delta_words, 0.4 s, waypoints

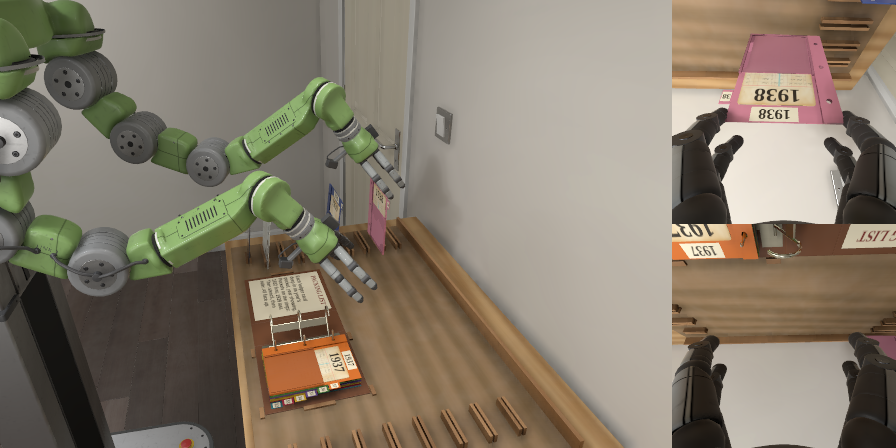R 30 546 844, 65 74 17, -25 0 97, 126, tips 19 -79 144, 18 79 144, -18 79 144, -18 -79 144. L 115 449 1101, 57 81 16, -25 -2 97, 121, tips 18 69 146, 18 -68 146, -18 -58 148, -18 59 148. Base. Camera 719, -1 46 89, 100 1 0

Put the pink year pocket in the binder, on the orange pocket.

R right 1 up 18 away 59 tipaway 5 tipright 17t500500500i500500501m500500500r500499500 L left 19 up 36 near 63 tipright 1 close 15t500495502i500508502m500500500r500500500 B500500500
